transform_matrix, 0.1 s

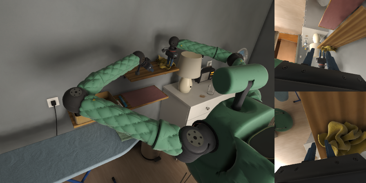R 870 -294 350, 8 0 -100, 100 -2 8, 29. L 722 24 428, 30 -71 -63, 95 21 21, 39. Base. Camera -255 732 975, 72 -45 -53, -50 -86 4
right matrix: 0.024 0.997 0.075 0.870 1.000 -0.025 0.002 -0.294 0.004 0.075 -0.997 0.350; gripper: 0.029
left matrix: 0.017 0.953 0.303 0.722 0.669 0.214 -0.712 0.024 -0.743 0.215 -0.634 0.428; gripper: 0.039
base: 0.000 0.000 0.000

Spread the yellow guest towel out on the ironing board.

right matrix: 0.036 0.997 0.073 0.871 0.999 -0.036 -0.001 -0.295 0.002 0.073 -0.997 0.335
left matrix: 0.017 0.953 0.303 0.722 0.669 0.214 -0.711 0.024 -0.743 0.215 -0.634 0.428
